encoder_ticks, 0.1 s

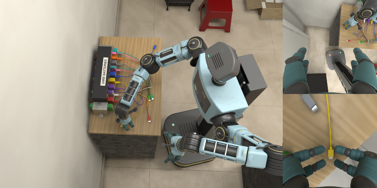R joints 62 12 -78 65 63 -83 -60, 523 -46 824, 0 0 -100, -36 93 0, 18, tips 19 -17 109, 19 17 109, -19 17 109, -19 -17 109. L joints 24 140 0 140 -35 53 -71, 344 229 1153, 29 -21 -93, -21 -97 15, 112, tips 19 66 131, 19 -66 131, -19 -66 131, -19 66 131. Torso joints 728. Base. Camera 522 477 2435, -8 -39 -92, -97 22 -1
2756,2184,1158,2782,2765,1101,1369,18,19,-17,109,19,17,109,-19,17,109,-19,-17,109,2318,3641,2052,3636,1648,2654,1238,112,19,66,131,19,-66,131,-19,-66,131,-19,66,131,728,0,0,2048

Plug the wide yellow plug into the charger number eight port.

2731,2172,1138,2750,2754,1142,1357,18,19,-16,108,19,17,110,-19,17,109,-19,-17,109,2318,3641,2052,3636,1647,2654,1238,112,19,66,131,19,-66,131,-19,-66,131,-19,66,131,728,0,0,2048
